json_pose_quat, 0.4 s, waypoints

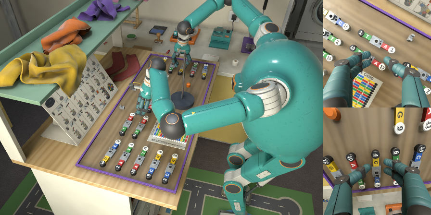R 490 -277 64, 5 -8 -100, 100 -6 5, 29, tips 0 -23 146, 12 22 147, -12 23 146. L 566 186 92, 32 19 -93, 44 -90 -3, 29, tips 0 24 146, 12 -22 146, -12 -22 146. Base. Camera 185 1049 930, 23 -72 -66, -95 -30 0
{"right": {"position": [0.490, -0.277, 0.064], "rotation": [0.046, 0.727, 0.685, -0.011], "gripper": 0.029, "thumb": [0.000, -0.023, 0.146], "index": [0.012, 0.022, 0.147], "middle": [-0.012, 0.023, 0.146]}, "left": {"position": [0.566, 0.186, 0.092], "rotation": [0.060, -0.957, -0.220, -0.181], "gripper": 0.029, "thumb": [0.000, 0.024, 0.146], "index": [0.012, -0.022, 0.146], "middle": [-0.012, -0.022, 0.146]}, "base": [0.000, 0.000, 0.000]}

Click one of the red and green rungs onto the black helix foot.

{"right": {"position": [0.489, -0.277, 0.064], "rotation": [0.043, 0.729, 0.683, -0.013], "thumb": [0.000, -0.023, 0.145], "index": [0.012, 0.022, 0.146]}, "left": {"position": [0.596, 0.227, 0.072], "rotation": [0.049, -0.858, -0.509, -0.043], "thumb": [0.000, 0.023, 0.146]}}
